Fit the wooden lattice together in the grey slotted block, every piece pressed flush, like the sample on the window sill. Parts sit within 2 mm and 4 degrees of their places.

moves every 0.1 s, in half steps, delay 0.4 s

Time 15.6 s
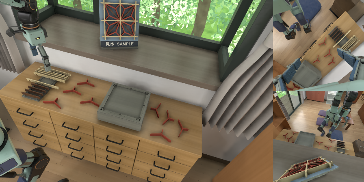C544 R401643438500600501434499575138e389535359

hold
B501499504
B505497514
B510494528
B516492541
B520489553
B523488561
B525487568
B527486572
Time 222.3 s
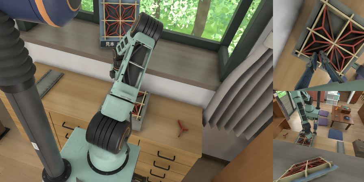C544 R493701460499600501550501413018e517568400

R596508461498550501500
R596510461500550500500
R594512461500548500500
R598510460500550500500
R596510461498550501500
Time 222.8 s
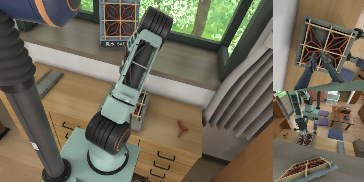C544 R513693453499600501518501402018e524560389

R598510460497550499500
R596510461499550498500
R594508461499548498500
R596510461500550500500
R596510461500550500500
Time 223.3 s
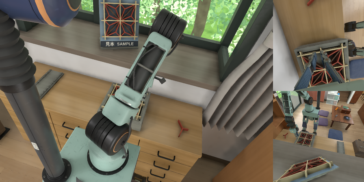C544 R540696442499600501471500404018e533560383

R598510460499550498500
R596510461499548498500
R596512461500548500500
R594514461500548500500
R586530467499544498500
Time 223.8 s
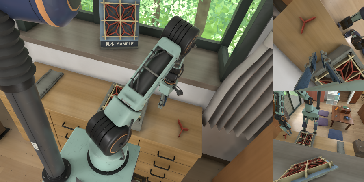C544 R567698432499600501430500428018e542563378

R573548472499538498500
R548564480499526498500
R530570488499514498500
R512556497
R504536498501502497500
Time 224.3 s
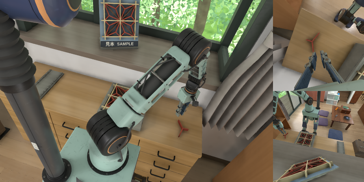C544 R592704422499600500406499465018e553572376

R500518500
hold
hold
hold
R498510496
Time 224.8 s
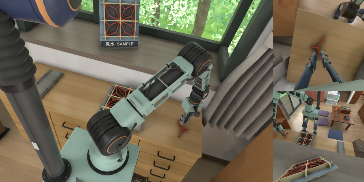C544 R598718420500600500403500475018e557581379

R500522494
R500528496
R499524498
R500518500
R500510500
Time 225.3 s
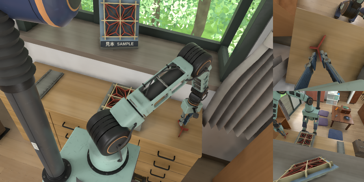C544 R598721419500600500403500475018e558582379

R500504500
hold
R500500500500500500482
hold
hold
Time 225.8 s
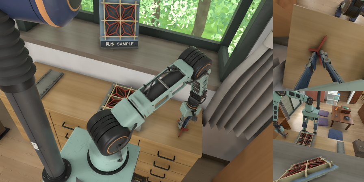C544 R598725419500600500403500475018e559585380

hold
hold
hold
hold
hold
R500480500
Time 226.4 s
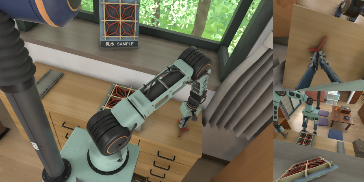C544 R598725419500600500403500475005e559585380

R498456501500502500500
R489430505500504500500
R477414512500508500500
R455418523498516501500
R434430534498524501500
R418452542498530501500
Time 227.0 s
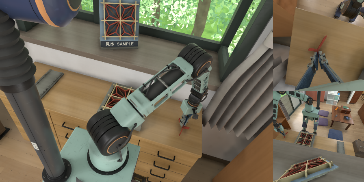C544 R597719419501600500403501476005e558582379

R411468547499534503500
R408478550499536503500
R408480549496536502500
R406480549498536501500
R406482549498536501500
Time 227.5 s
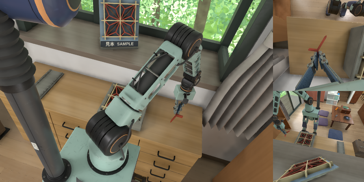C544 R578699429501600500400501500005e540564382

R408480549498536501500
R409480548498536501500
R408480550498536501500
R410486550498534501500
R423508540498528501500
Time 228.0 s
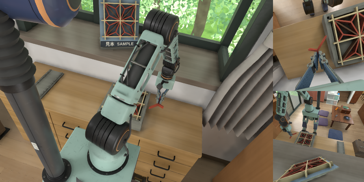C544 R553694442500600499406500534005e522560390

R440530529500522500500
R468538517501512502500
R490532506
R500518500
hold
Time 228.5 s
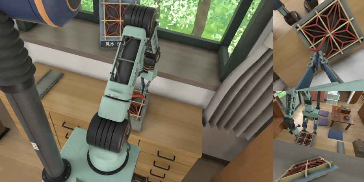C544 R530694453499600497420501560005e508561397

hold
hold
hold
R502500499501500497500
R504500498
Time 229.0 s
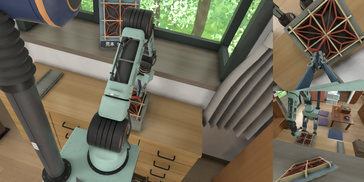C544 R529699454498600498421500561005e509564399

R504502498499502498500
R502504499497502499500
R500508500497500499500
R501508502
R502508504497498499500
R503504503
